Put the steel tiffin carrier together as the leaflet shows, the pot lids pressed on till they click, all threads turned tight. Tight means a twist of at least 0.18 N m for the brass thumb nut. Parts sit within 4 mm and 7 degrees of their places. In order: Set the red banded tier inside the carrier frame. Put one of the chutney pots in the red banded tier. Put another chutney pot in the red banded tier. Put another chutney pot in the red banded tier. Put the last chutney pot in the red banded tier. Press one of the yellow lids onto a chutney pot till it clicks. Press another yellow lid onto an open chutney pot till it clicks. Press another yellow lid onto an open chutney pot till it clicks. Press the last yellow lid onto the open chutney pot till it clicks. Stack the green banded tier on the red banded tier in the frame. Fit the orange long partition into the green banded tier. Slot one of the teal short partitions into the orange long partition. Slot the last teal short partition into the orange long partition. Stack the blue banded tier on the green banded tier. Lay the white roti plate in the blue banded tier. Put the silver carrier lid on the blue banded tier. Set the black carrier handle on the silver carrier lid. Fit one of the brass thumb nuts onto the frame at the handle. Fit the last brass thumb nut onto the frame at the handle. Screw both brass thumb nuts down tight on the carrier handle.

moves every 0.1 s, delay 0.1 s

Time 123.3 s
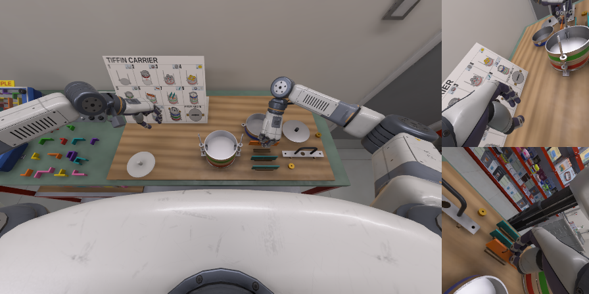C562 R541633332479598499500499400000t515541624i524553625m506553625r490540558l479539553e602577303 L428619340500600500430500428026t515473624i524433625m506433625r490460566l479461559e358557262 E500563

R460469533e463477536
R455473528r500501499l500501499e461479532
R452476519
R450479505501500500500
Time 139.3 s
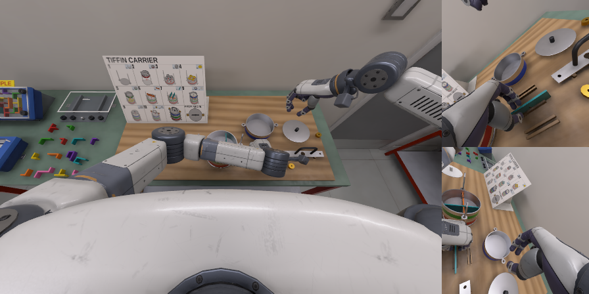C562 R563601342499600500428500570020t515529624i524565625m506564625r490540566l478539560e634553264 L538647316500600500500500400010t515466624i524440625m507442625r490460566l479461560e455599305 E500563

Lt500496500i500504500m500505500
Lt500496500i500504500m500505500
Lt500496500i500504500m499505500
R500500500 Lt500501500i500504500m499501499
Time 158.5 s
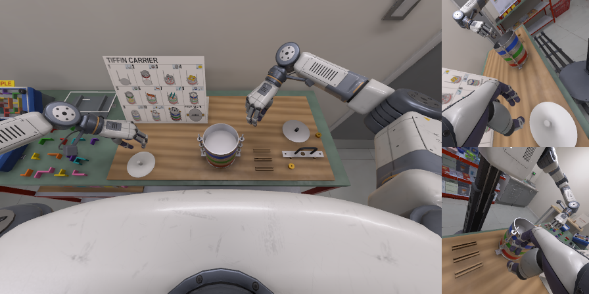C562 R534615341496598483421486440019t515530624i524564625m507564625r490540566l479539559e607566304 L411630318500600500402500480031t515476624i523430625m506430625r490460566l479461559e355550248 E500563

R542512501507519496500 L489523486500511500500
R541513501507519496500 L489523487499510500500
R540512501507519497500 L492521489500509500500
R539512500506518498500 L493519492500507501500
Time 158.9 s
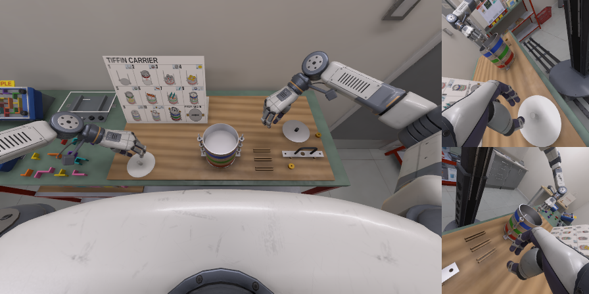C562 R551620342498600493408496462019t515530624i524564625m507564625r490540566l479539559e619564290 L406638312501600500400501494031t515476624i523430625m506430625r490460566l479461559e355551249 E500563

R532510500505514498500e520492472 L496515495
R523508500504510499500 L498511497500502500500
R511504501
R504502501501502500500
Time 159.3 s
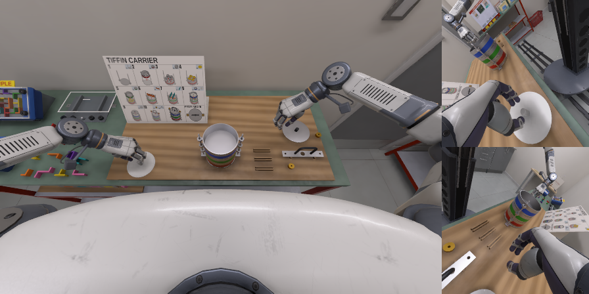C562 R562623342500600500402499479019t515530624i524564625m507564625r490540566l479539559e625562282 L405644310500600500400500499031t515476624i523430625m506430625r490460566l479461559e355553250 E500563

hold
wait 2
L500500500
L500501500t500496500i500504500m500505500
L500506501
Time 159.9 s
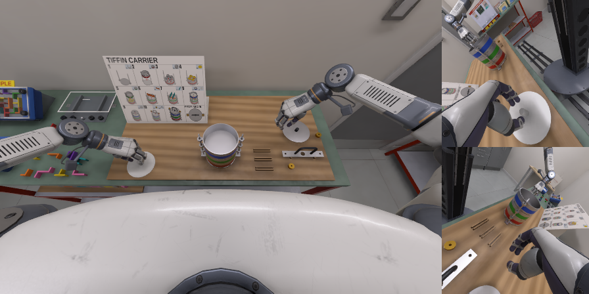C562 R562624342500600500402500480019t515530624i524564625m507564625r490540566l479539559e625562282 L405644310500600500400500499031t515476624i523430625m506431625r490460566l479461559e355553250 E500563

L500511501499499500500t500496500i500504500m500505500
L500514500t500497500i500504500m500505500
L500513500t500497500i500504500m500505500
L500509500t500497500i500504500m500505500
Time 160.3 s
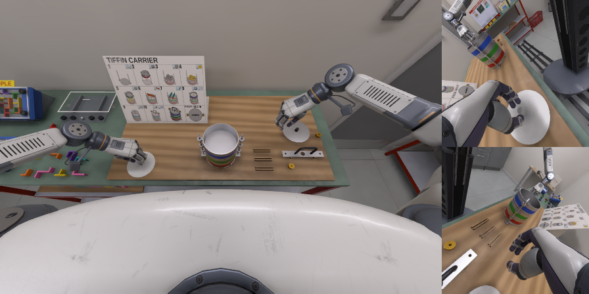C562 R562624342500600500402500480019t515530624i524564625m507564625r490540566l479539559e625562282 L405648310500600499400500498019t515471624i523436625m506438625r490460566l479461559e356555252 E500563

Lt500497500i500504500m500505500
Lt500497500i500504500m500505500
Lt500496500i500504500m500505500
Lt500501500i500504500m500505500
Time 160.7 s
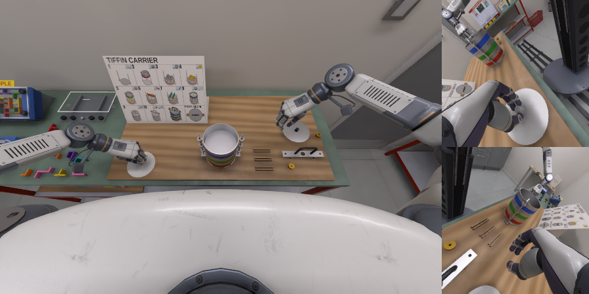C562 R562624342500600500402500480019t515530624i524564625m507564625r490540566l479539559e625562282 L405649311500600499400500498011t515468624i524440625m506444625r490460566l479461559e356556252 E500563

Lt500499500i500501500m500501500
Lt501493498i499502499m500502498r500500499
Lt502485496i499504498m500503497r500500497l500499498
Lt502483495i499507498m500506497l501500497
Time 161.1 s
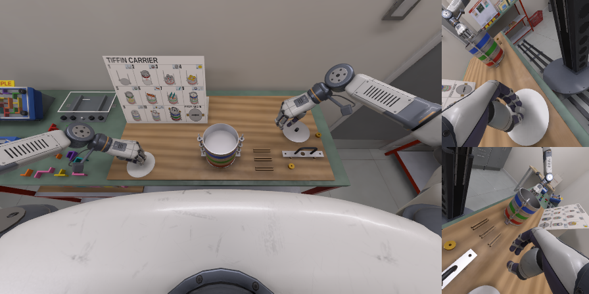C562 R562624342500600500402500480019t515530624i524564625m507564625r490540566l479539559e625562282 L405649311500600499400500498009t515468624i524441625m506446625r490460566l479461559e356556252 E500563

L500494500t501486495i499508497r500500497l501500497
L500484500t501486496i498510497m500506498r500500497l501499498
L504469501500501501500i498511496r500500497l500500498
L511456501500502501500r500500497l500500498
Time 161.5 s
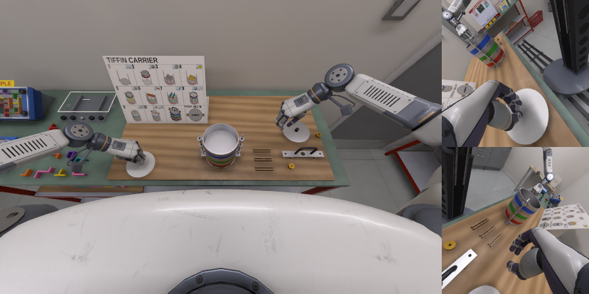C562 R562624342500600500402500480019t515530624i524564625m507564625r490540566l479539559e625562282 L405646311500600499400500498005t515465624i524441626m506448624r490460562l479460555e356553250 E500563

L522448502500504500500t501486495r500500497l500500498
L531448504500505500500
L539452505500507500500m499504498r500499498l500499498
L544457506500507500500
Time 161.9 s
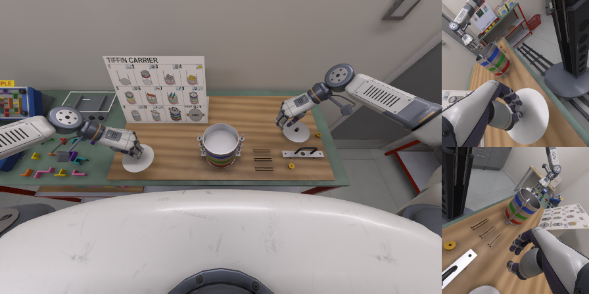C562 R562624342500600500402500480019t515530624i524564625m507564625r490540566l479539559e625562282 L414627312499600500400499504005t515465624i525441626m507448625r491460559l479460553e355551250 E500563

L548461506500508499500e505508528
L551464507500508499500r499499499l500499499
L553467507500509500500
L555471507499509500500
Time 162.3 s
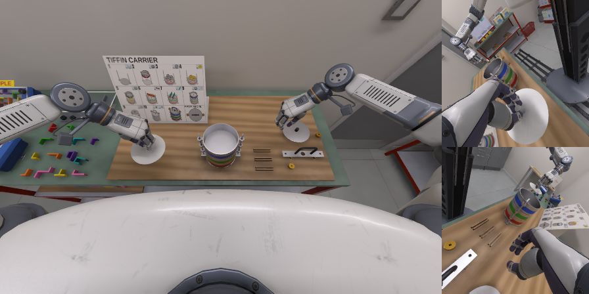C562 R562623342500600500402500480019t515530624i524564625m507564625r490540566l479539559e625562282 L433611314500600500401500514005t515464624i525441626m506449624r490459557l479459551e358554262 E500563

L557474507499510500500r500499499l500499500
L557476507500510499500
L559478507500510499500e533507558
L559481508500509500500e537504557
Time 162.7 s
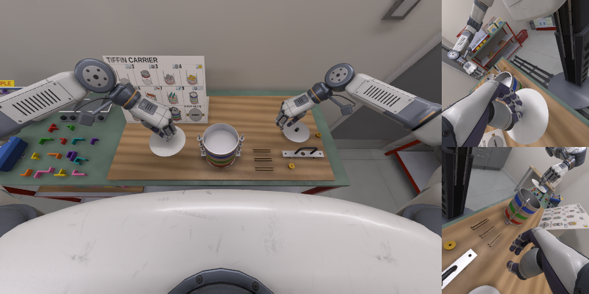C562 R562623342500600500402500480019t515530624i524564625m507564625r490540566l479539559e625562282 L454601317500600500404500527005t515464624i525441626m506449624r490458556l478458551e367559284 E500563

L561485508500510500500e544504557
L561489508500510500500e548503553
L560495508500510499500
L557502507501509500500t502486495i497511496m500503499r500499499
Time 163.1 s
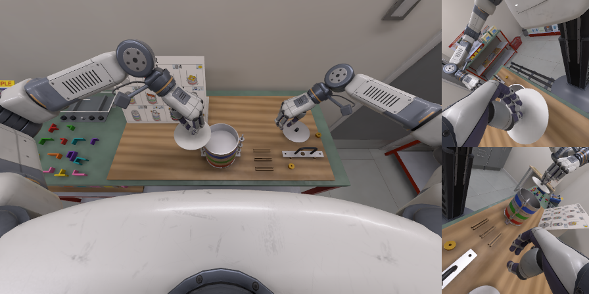C562 R562624342500600500402500480019t515530624i524564625m507564625r490540566l479539559e625562282 L478596320499600499408500540005t515464624i525441626m506449624r490458556l478458551e386560305 E500563

L547512505501508499500
L533520503501506499500
L518526502500503499500
L507527501
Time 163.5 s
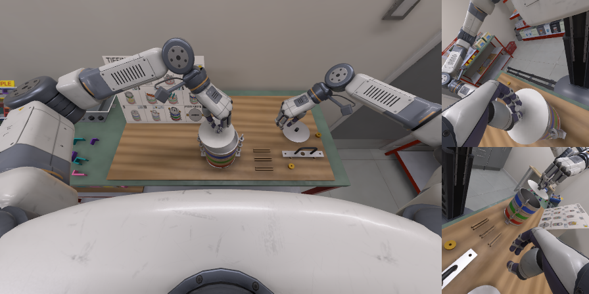C562 R562624342500600500402500480019t515530624i524564625m507564625r490540566l479539559e625562282 L494601322500600500413500549005t515464624i524441626m506449625r490457556l478458551e399565313 E500563

L501521501
L499511500
hold
L500500499
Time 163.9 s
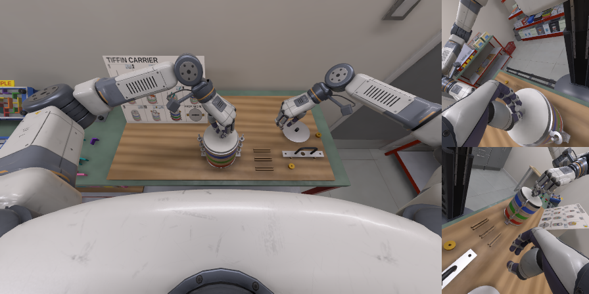C562 R562623342500600500402500480019t515530624i524564625m507564625r490540566l479539559e625562282 L496608323500600500413500549005t515465624i524441626m506449625r490457556l478458551e399568312 E500563

hold
L500500500
hold
L500500501499500500500
L500501503498500498500
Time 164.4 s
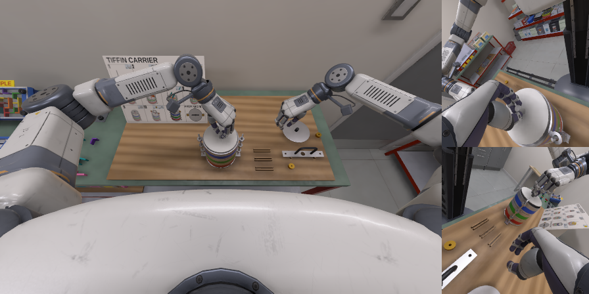C562 R562623342500600500402500480019t515530624i524564625m507564625r490540566l479539559e625562282 L496608323500600500413500549005t515465624i524441626m506449625r490457556l478458551e399568312 E500563

L500504503497500498500
L499508502498500498500e499503498
L499513501i498512495m500502499
L500518500
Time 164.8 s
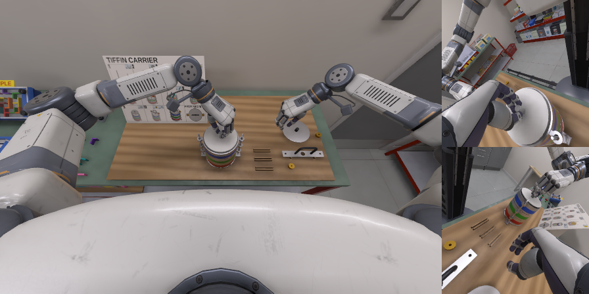C562 R562624342500600500402500480019t515530624i524564625m507564625r490540566l479539559e625562282 L495610323502600497413503549005t515465624i524441626m506449625r490457556l478458551e399569312 E500563

L500521500
L500523500
L500521500
L500516500
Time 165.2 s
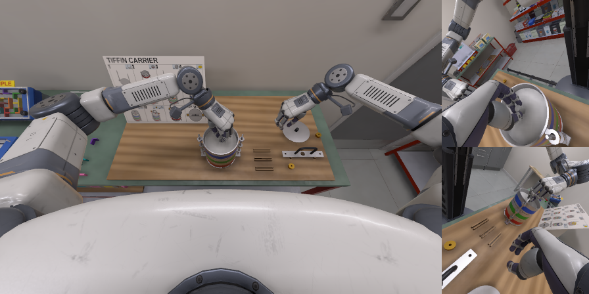C562 R562624342500600500402500480019t515530624i524564625m507564625r490540566l479539559e625562282 L495618323502600497413504549005t515465624i524441625m506448625r490457556l478458551e399574310 E500563

L500509500
hold
hold
R502500501t500495500i500506500m500505500 L500501500t501490497i498509497m500501500
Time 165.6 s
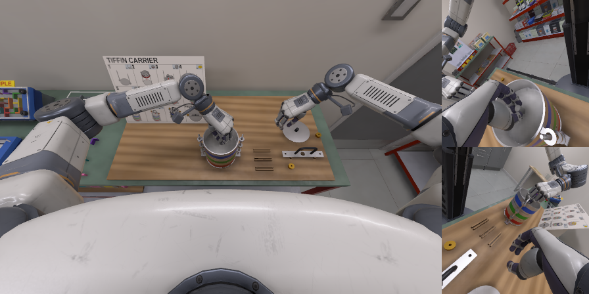C562 R562624342500600500402500480019t515530624i524564625m507564625r490540566l479539559e625562282 L495622323502600497413504549005t515465624i524441625m506449625r490457556l478458551e399575310 E500563

R504501502 L500502500t500496499i499503499
R508502504t500496500 L500501500t500501500i500499500m500499500
R511504505500499500500 L500499500t500503500i500497500m500497500
R514505507 L500490500t500505500i500495500m500494500
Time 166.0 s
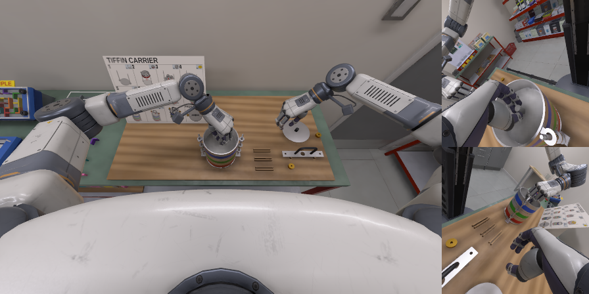C562 R565624343500600500402500479030t515525624i524570625m507569625r490540566l479539559e625563282 L495622323502600497413503549008t515467624i525439625m506447625r490457556l478458551e399575310 E500563

R517506509500499500500 L500480500t500510500i500490500m500482500r500502504l501502503
R520507510500499500500 L499470501t500507500i500494500m500486500l500501503
R521508510500498499500 L496469501500498500500r500502507l500502505e493482503
R522508510500498499500 L486473504500494500500i499501500r500500504l500501503
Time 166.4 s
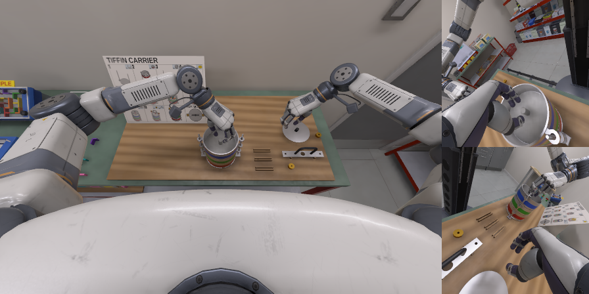C562 R572627347500600500403500478030t515525624i524570625m507569625r490540566l479539559e624564283 L495612324503600497413503548028t515475624i524431625m506432625r490459561l478460555e398570311 E500563

R521509511 L474481506499489501500r500500504
R521509511500499500500 L461486509499484501500l501500502
R520510510500498500500 L454489511500481501500r500500502
R520510509 L451491513500479501500r500500502l500500502
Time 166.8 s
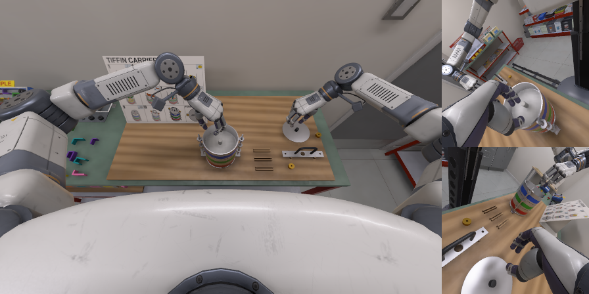C562 R579630351500600500403500476030t515525624i524570625m507569625r490540566l479539559e623565284 L484606326502600497406503534028t515475624i524432625m506431625r490459564l479460557e390566307 E500563

R519512509 L451493512500479501500
R518513509500499500500 L451495512500479501500r500501501l500500501e463487463
R516513508 L451496512500479501500e466486462
R511512506500499499500 L450496513500479501500e470486462
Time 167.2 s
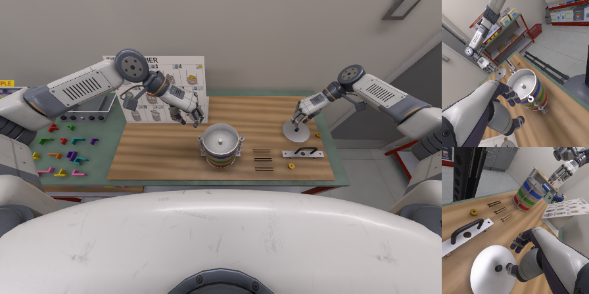C562 R587635355499600500403499474030t515525624i524570625m507569625r490540566l479539559e620567288 L463603331502600498400502503028t515475624i524432625m506431625r490460566l478460559e372561290 E500563

R508511504500499499500 L450496513500479501500
R505512502 L451496512501480501500
R503513501e496502505 L451497512501479501500
R502514501 L452497512501480501500
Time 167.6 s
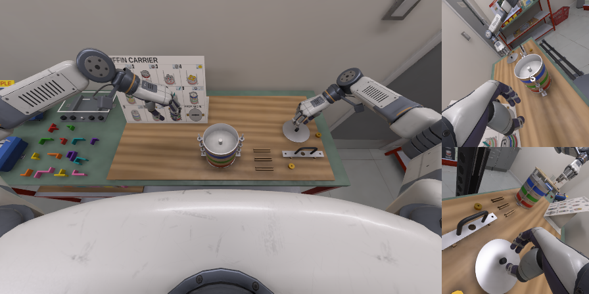C562 R590640356500600500404500473030t515525624i524570625m507569625r490540566l479539559e618569290 L444602336501600499403501476028t515475624i524432625m506431625r490460566l478460559e363556275 E500563

R501513501 L453497512500480501500
R500511500 L463498509500484500500
R500507500 L473499507500489500500
R500504500 L487500504500494500500
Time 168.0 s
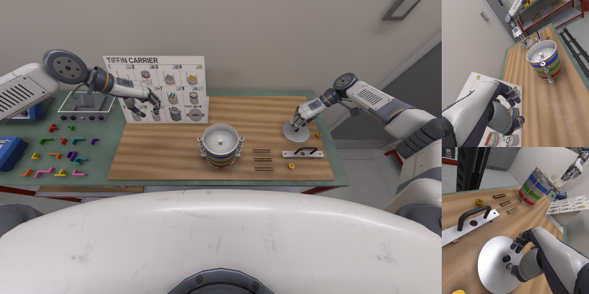C562 R590644356500600500404500473030t515525624i524570625m507569625r490540566l479539559e617571291 L429601340501600499411501455028t515475624i524432625m506431625r490460566l478460559e359553265 E500563

L495500502
hold
hold
hold
R500505500t500506500i500496500m500495500
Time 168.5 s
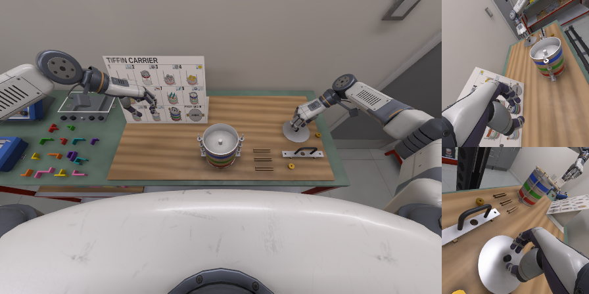C562 R590645356500600500404500473030t515525624i524570625m507569625r490540566l479539559e617571291 L427601340501600499412501453028t515475624i524432625m506431625r490460566l478460559e358553264 E500563

R500511500
R500515500t500506500i500496500m500494500
R500513500t500505500i500496500m500494500
R500508500t500504500i500496500m500494500
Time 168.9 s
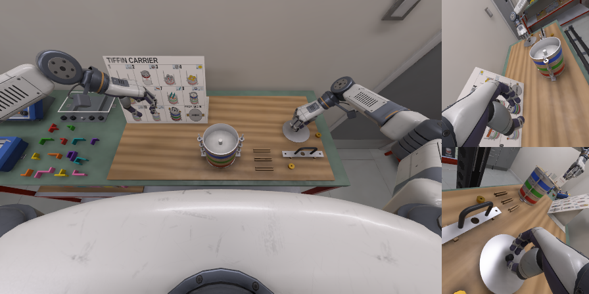C562 R590649356500600500404500473018t515531625i524565625m507563626r490540566l479539559e615573291 L428601340501600499412501453028t515475624i524432625m506431625r490460566l478460559e358553264 E500563

Rt500505500i500496500m500494500
Rt500500499i500496500m500494500
Ri500495500m500497499
R500501500t500499500i500495500m500500499
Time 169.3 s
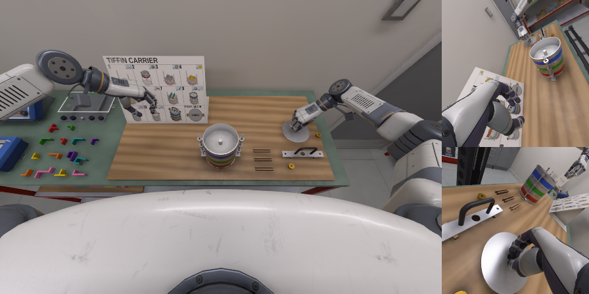C562 R590650356500600500404500473011t515533624i524560625m507556626r490540566l479539559e615573292 L428601340501600499412501453028t515475624i524432625m506431625r490460566l478460559e358553264 E500563

Rt500503500i499500500m499498499
Rt501509498i499499499m499495499r500500499l500500499
R500500500r500500497l500500497
Rt501509497i499496498m500496498
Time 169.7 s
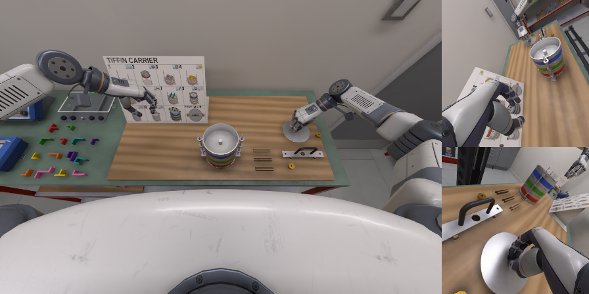C562 R590650356500600500404500473008t515534624i524560625m506554625r490540565l479539559e615573292 L428601340501600499412501453028t515475624i524432625m506431625r490460566l478460559e358553264 E500563

R499494500t501510497i499494498m500496498r500500497l501500497
R499484500r500500497
R496469499500498500500t501510497m500496498l501501498
R489456496500496500500r500500497l500500498
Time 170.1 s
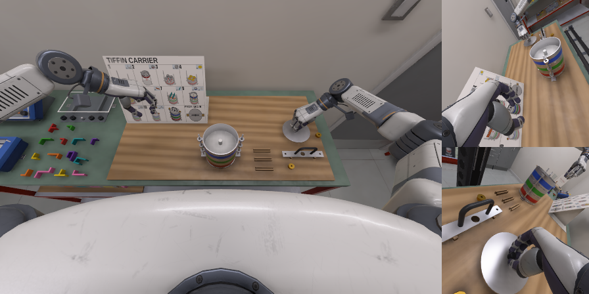C562 R590648356500600500404500473007t515535624i524560625m506553625r491540561l479539555e616572291 L428601340501600499412501453028t515475624i524432625m506431625r490460566l478460559e358553264 E500563

R478449493500493501500t501512496i498493498m500495498l500500498e512478494
R469450489500491500500t501514495i498492497m500494497r499501497l500500498
R461456487500488500500i498491497l500501498
R456460485499486500500
